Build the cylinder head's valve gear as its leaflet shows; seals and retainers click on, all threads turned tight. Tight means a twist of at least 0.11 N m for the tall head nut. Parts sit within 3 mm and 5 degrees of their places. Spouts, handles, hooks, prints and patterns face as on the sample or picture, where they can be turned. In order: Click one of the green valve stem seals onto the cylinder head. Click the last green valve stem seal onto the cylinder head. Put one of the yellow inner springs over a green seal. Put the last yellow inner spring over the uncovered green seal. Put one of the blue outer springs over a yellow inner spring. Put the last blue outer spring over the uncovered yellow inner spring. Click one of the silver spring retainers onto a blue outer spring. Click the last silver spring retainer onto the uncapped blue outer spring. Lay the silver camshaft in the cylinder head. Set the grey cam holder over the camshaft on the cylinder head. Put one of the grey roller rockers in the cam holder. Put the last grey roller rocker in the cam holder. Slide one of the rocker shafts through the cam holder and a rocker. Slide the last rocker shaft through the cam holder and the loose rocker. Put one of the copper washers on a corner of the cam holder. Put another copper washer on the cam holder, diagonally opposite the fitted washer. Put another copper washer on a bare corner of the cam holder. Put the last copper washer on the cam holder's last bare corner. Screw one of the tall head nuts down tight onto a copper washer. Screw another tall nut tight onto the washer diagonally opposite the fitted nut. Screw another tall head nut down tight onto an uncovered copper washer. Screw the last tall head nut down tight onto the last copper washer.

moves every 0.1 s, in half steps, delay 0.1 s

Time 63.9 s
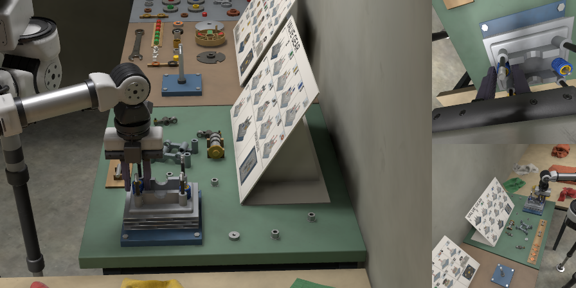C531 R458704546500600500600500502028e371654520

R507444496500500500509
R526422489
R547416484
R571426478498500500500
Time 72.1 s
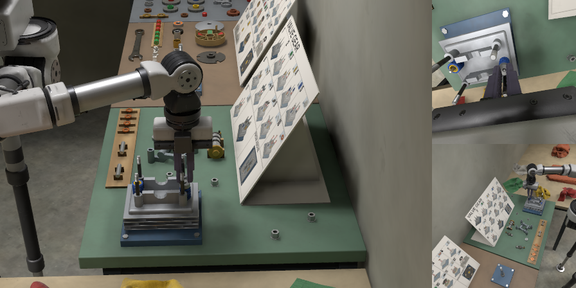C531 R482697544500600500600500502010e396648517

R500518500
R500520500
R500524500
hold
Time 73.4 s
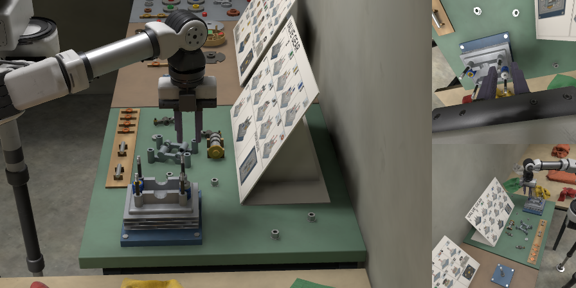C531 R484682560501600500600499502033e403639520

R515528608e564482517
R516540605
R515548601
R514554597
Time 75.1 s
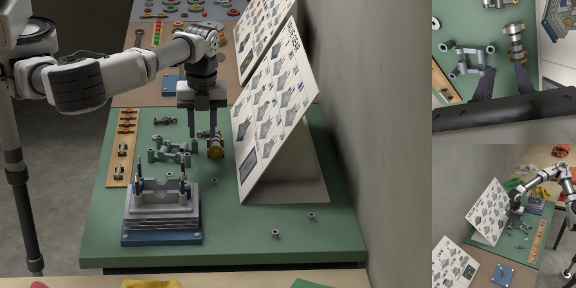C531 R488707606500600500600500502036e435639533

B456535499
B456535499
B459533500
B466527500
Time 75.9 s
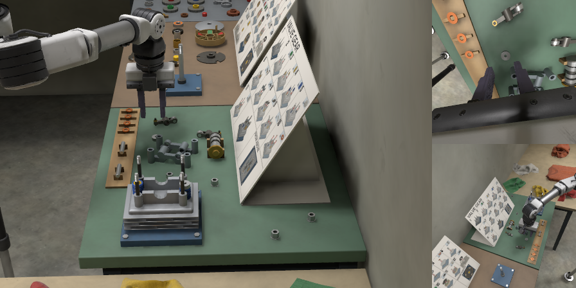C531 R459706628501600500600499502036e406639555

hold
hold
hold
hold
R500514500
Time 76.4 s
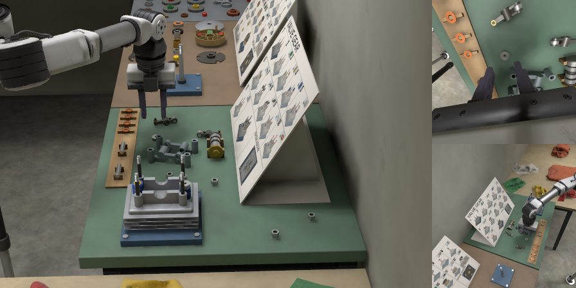C531 R460707627500600500600500502036e407639555

R500530502
R500542502
R502546501
R500542502
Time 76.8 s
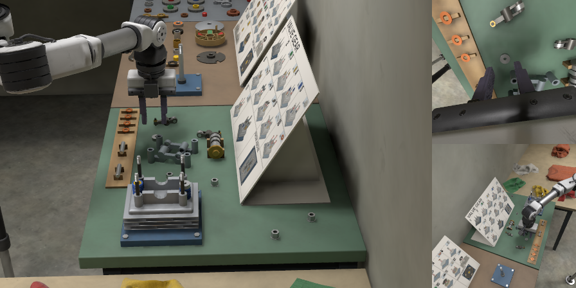C531 R460712628500600500600500502036e408641555

R500534502
R500520500
R500508500500498500500
hold
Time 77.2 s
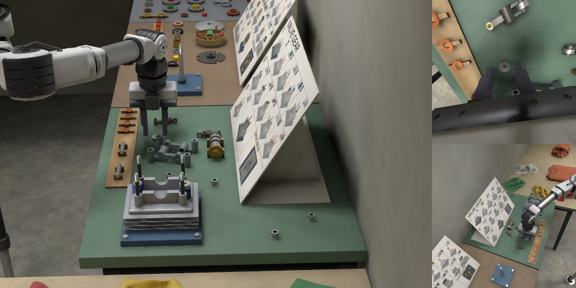C531 R460719628500600500600500502036e410645554

hold
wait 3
R501498498
hold
hold
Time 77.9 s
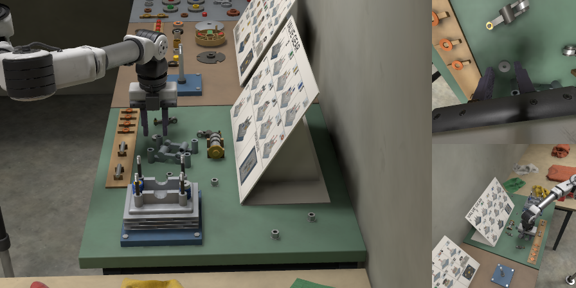C531 R460719628500600500600500503036e410645554

hold
R500512500
R501522498500500500464
R501518498
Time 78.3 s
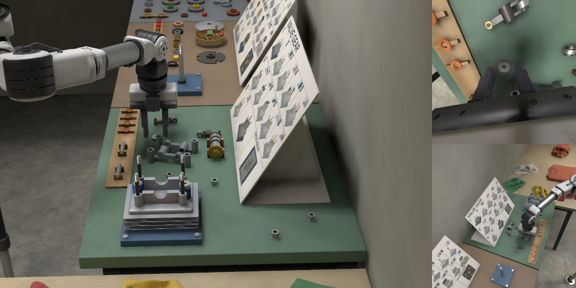C531 R460720628500600500600500503036e410645554

hold
hold
hold
hold
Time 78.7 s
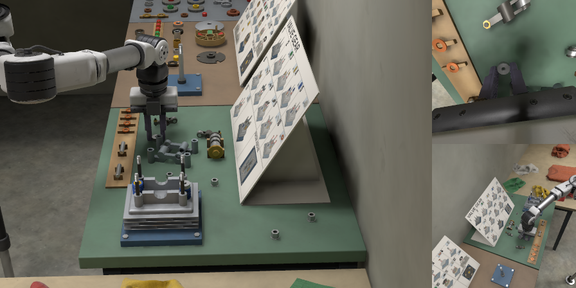C531 R461722627500600500600500503021e410646554

hold
hold
R500476500
R500452494
R498434469
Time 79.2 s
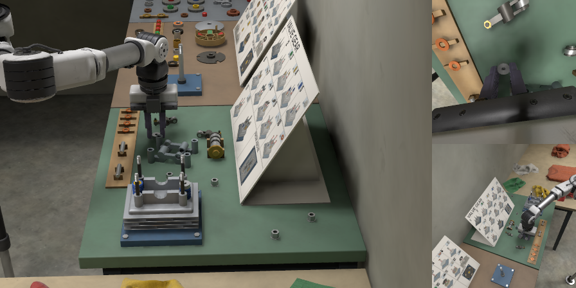C531 R461720627500600500600500503020e410645554

R498428443500502500500
R497430424
R497436416
R496442412
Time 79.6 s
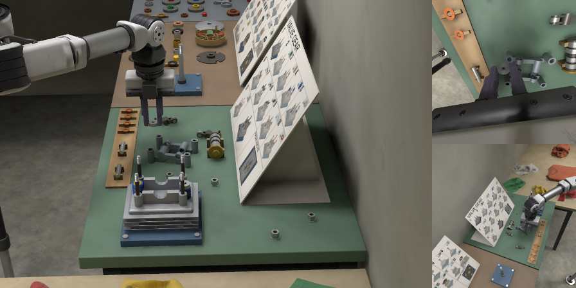C531 R460704615501600500600499502020e399640551

R497444408
R497448406
R497450406
R499452405
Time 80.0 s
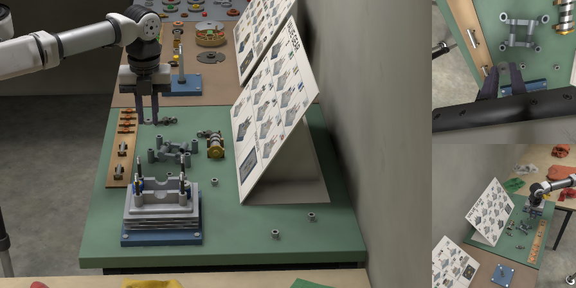C531 R459693596501600500600499502020e385638547

R498454403
R498458402
R498462402
R497466400
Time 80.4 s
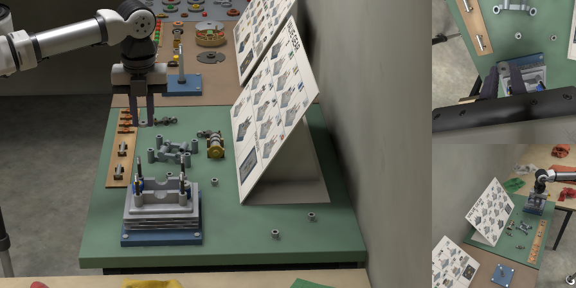C531 R459683575501600501600499502020e375637545

R497472398
R496484396
R495504400
R496542429
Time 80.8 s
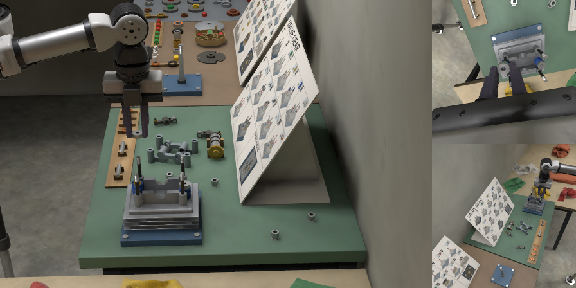C531 R458678554501600501600499502020e370638544

R499574463
R501578487
R500560498
R498532500
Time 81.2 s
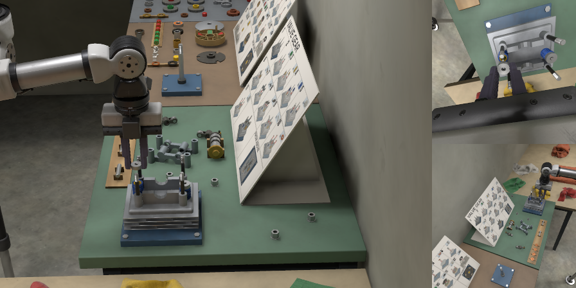C531 R458690546500600500600500502020e368645542

hold
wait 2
R500502502
R500504502
R500506500
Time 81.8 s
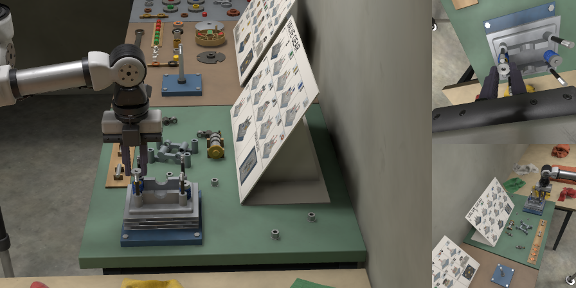C531 R457695546501600500600499502020e368647541

R500508500
R500510500
R500510500
R500510500
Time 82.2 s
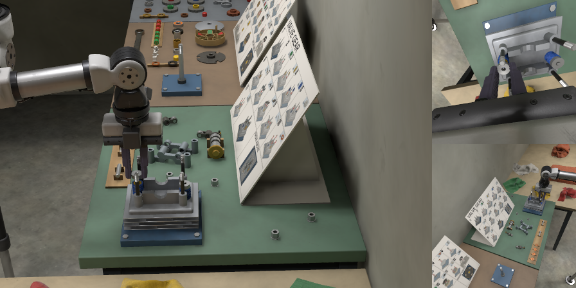C531 R457696546501600500600499502020e368648541

R500510500
R500510500
R500510500
R500508500
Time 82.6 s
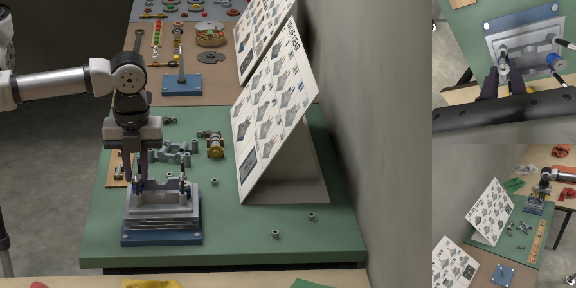C531 R457698546500600500600500502020e367649541

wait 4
R500502500500500500510
R500502500500500500506
hold
hold
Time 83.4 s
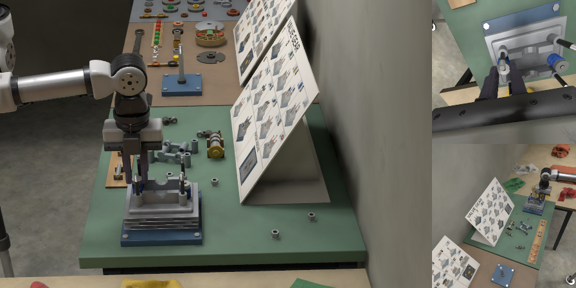C531 R457699546501600500600499502020e367650541

R500500500
hold
R500494500
R500488500
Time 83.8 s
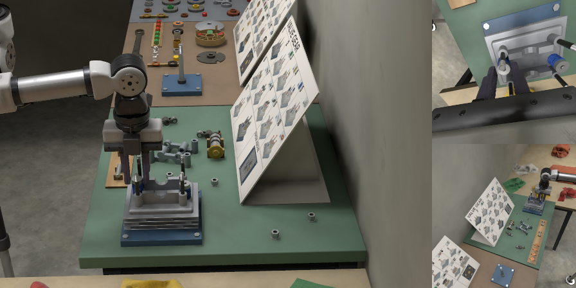C531 R457699546500600500600500502026e367650541

R500486500
hold
R502496500
R502498500500500500483
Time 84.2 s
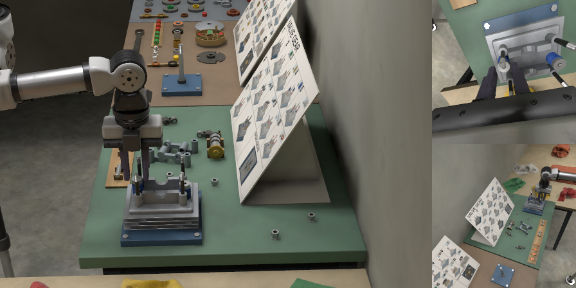C531 R457697546501600500600499502026e367649541

R500500500
hold
hold
hold
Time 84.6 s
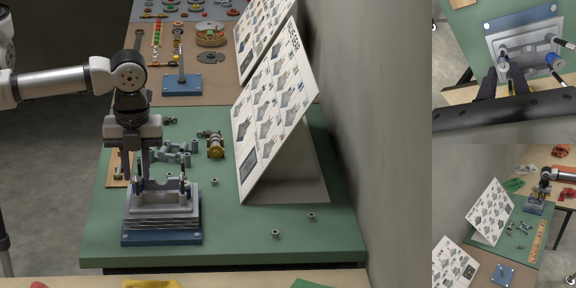C531 R457697546501600500600499502021e367649541

hold
hold
R500508500
R500514500
R500520500
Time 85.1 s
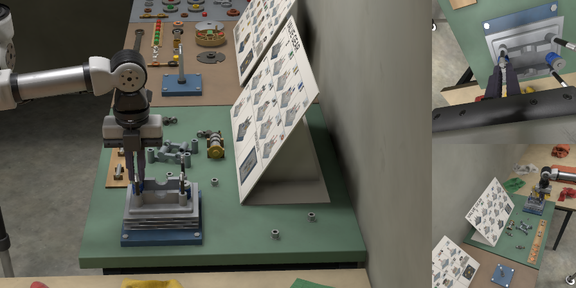C531 R457698546501600500600499502009e367649541

R500524500
hold
R500524500
hold
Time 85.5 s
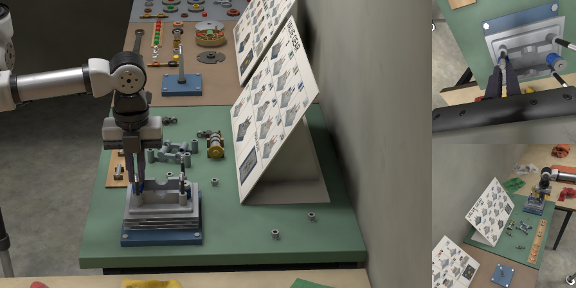C531 R457698546501600500600499502009e367649541

hold
R500498500
R502472500
R502432501500504500500
R504410509500510500540
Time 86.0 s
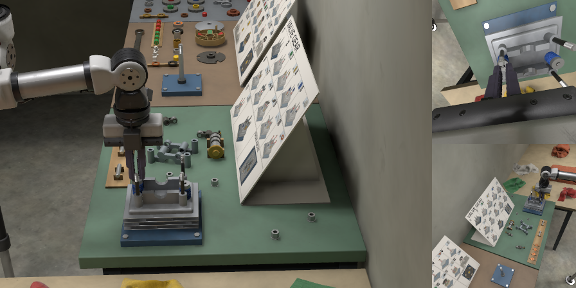C531 R458695546500600500600500502009e368648541

R521434536500526500540
R540472560500540500540
R548500577500548500540
R547512579500550500540
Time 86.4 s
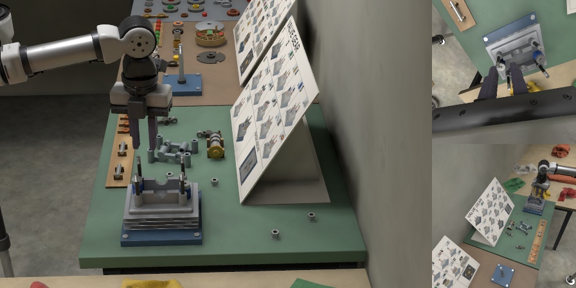C531 R463683555501600500598500481030e373640544

R546520577500550500540
R548522577500550500538
R546526577500550500500
R546526575500550498500
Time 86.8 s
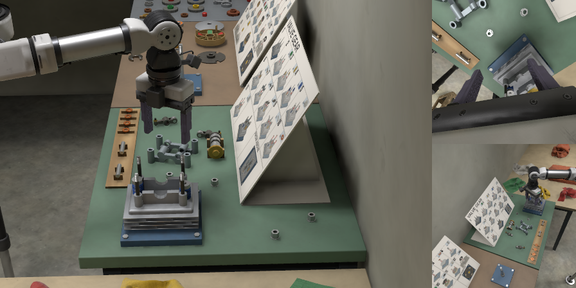C531 R473687571500600500585500447088e385637547

R545530573500550498500e562514515
R545532573500550500500e566522516
R546534575502550500500
R545534573500550498500
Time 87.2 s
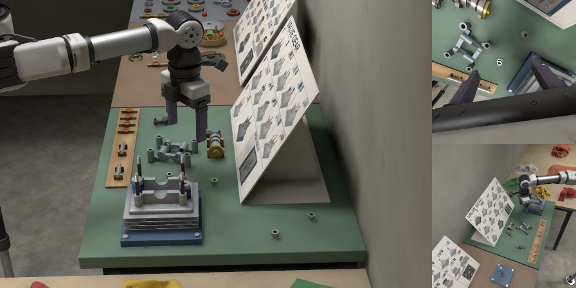C531 R481693585500600500564500423090e398639551

R542538570500550498500
R542540570500550498500
R540546568500548500500
R537548563500546500500
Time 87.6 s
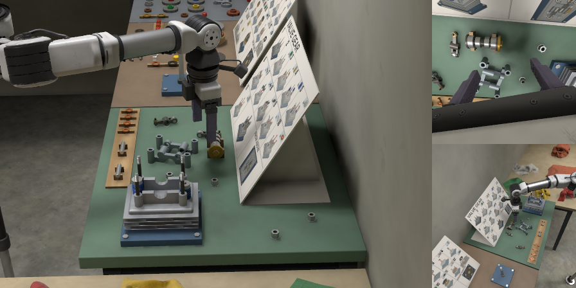C531 R491702602500600500529500404090e411639557

R528546545502540500500
R517538527501530498500
R509524510500516498500
hold
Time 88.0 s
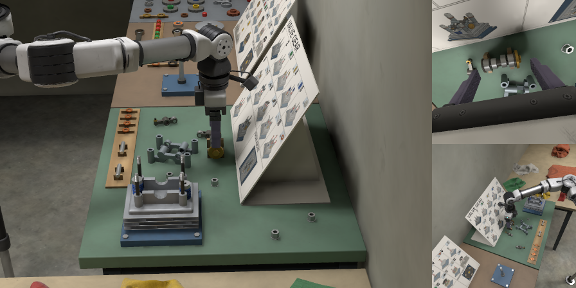C531 R497711611500600500503500400090e420642562

R500500500
hold
R500502500
R500514502
R500528502
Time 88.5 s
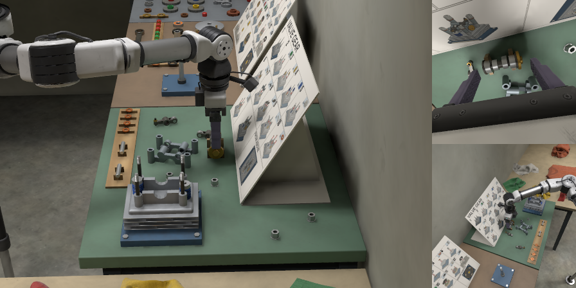C531 R497711611501600500503500400090e420642563

R500534502
R500532502
R499520502
hold
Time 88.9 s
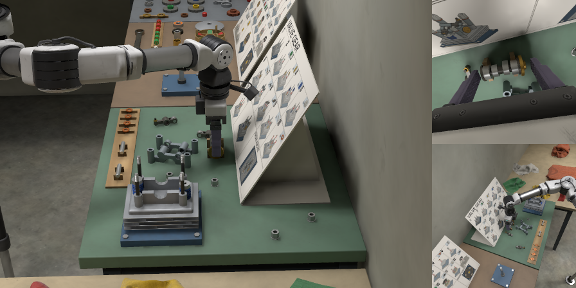C531 R497717611501600500503500400090e421645563

hold
R500500500500500500460
R500500500500500500460
R500500500500500500460
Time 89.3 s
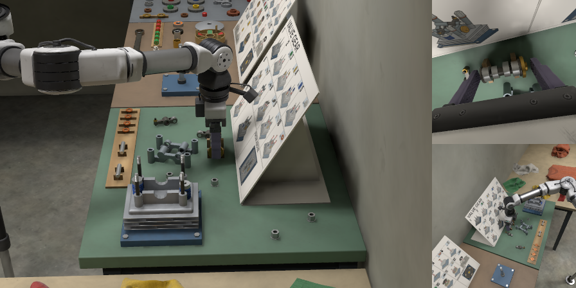C531 R497718611501600500503500400090e421646563

R500500500500500500460
R500500500500500500490
R500500500500500500490
R500500500500500500490
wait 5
R500476498
R499452494
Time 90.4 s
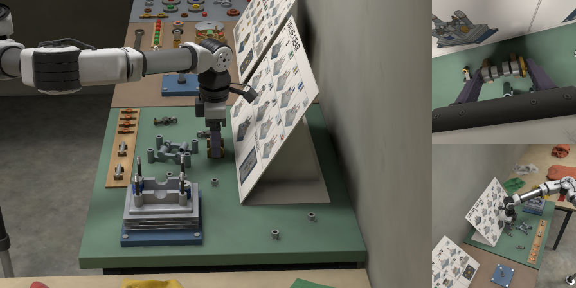C531 R497718611501600500503500400076e421646563

R491430473
R481420449
R472422431
R468430423e444490467
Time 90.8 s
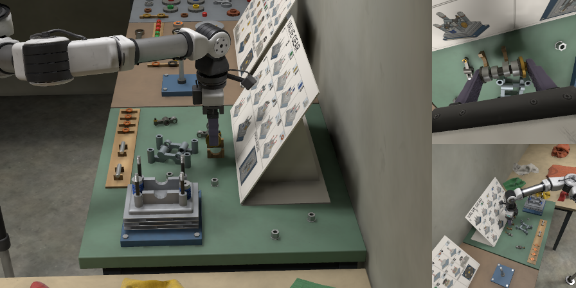C531 R495706606501600500503500400076e416640561

R467438420e445508462
R466442416e445502469
R466446414
R463450412
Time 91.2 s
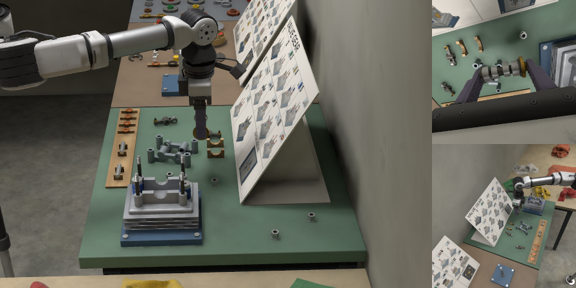C531 R488693589501600500503500400076e404638554

R463454410
R462460408
R461466405
R461476403500502500500
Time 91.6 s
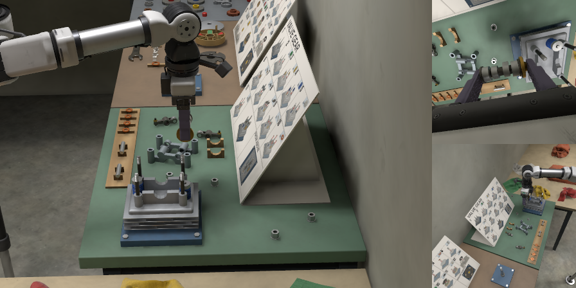C531 R480683570501600500503500400076e392636550

R461494403
R462516408
R470548429
R480574453
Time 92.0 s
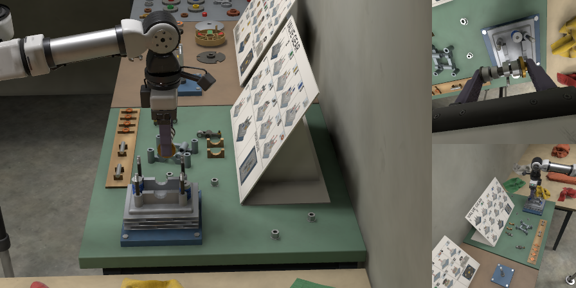C531 R472682550501600500502500400076e382637546

R490574478
R496558493
R498530500
hold
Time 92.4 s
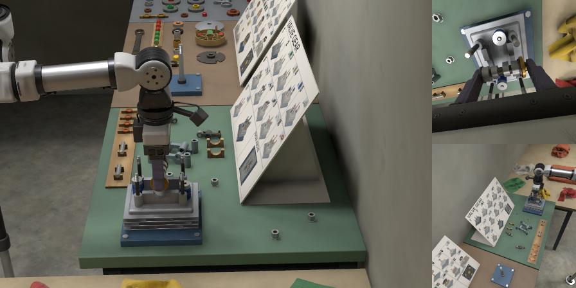C531 R469695544501600500502500400076e379644543

hold
hold
R502500501
R502502501
R500506500
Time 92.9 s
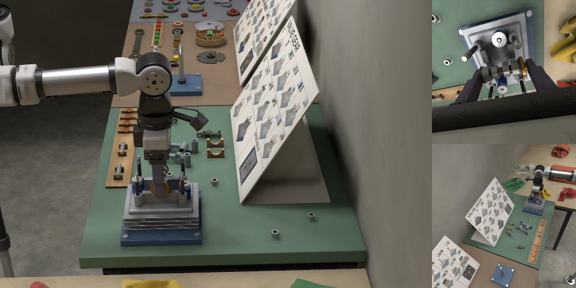C531 R469698544501600500502500400076e379645543

R500508500
R500510500
R500510500
R500510500
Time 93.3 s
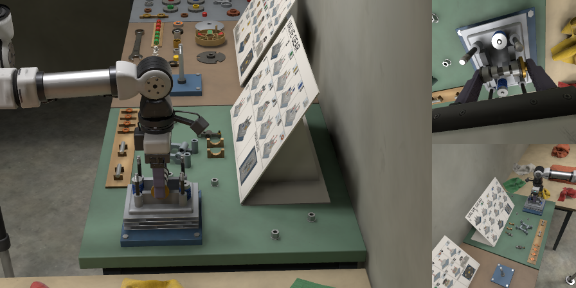C531 R470700544501600500502500400076e379646543

R500510500
R500506500
R500502500
hold
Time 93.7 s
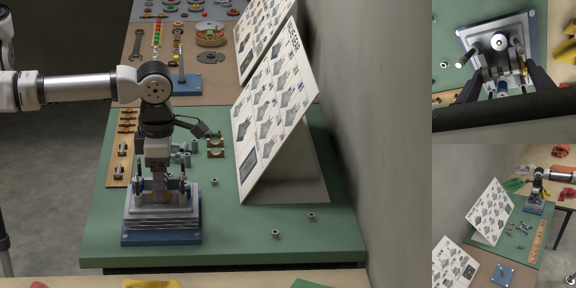C531 R469702544501600500502500400076e379647543

hold
R500502500500500500510
R500502500500500500509
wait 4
R500488500
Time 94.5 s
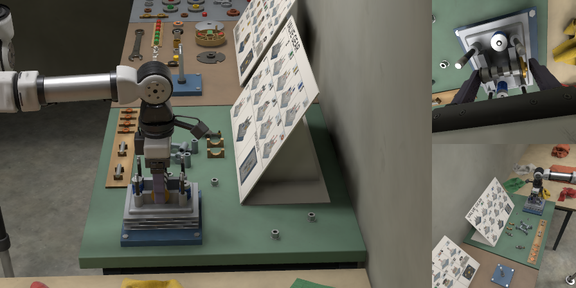C531 R469702544501600500502500400085e379647543

R500466500
R501440506500502500500
R501420520500506500500
R502424547500510500485
